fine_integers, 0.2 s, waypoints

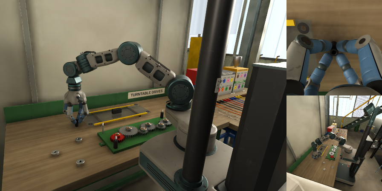R 570 296 39, 0 0 -100, 71 71 0, 19, tips 0 -20 156, 19 0 156, 0 18 156, -18 0 156. Base. Camera -290 505 443, 77 -56 -30, -57 -82 6
56963,29648,3872,-11984,-28981,-11,1910,0,-1961,15611,1873,0,15564,0,1849,15564,-1802,0,15581,0,0,0

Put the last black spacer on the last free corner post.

56969,29659,3459,-11987,-28986,-24,310,0,-1161,15211,573,0,14964,0,549,14964,-502,0,14981,-2,0,1
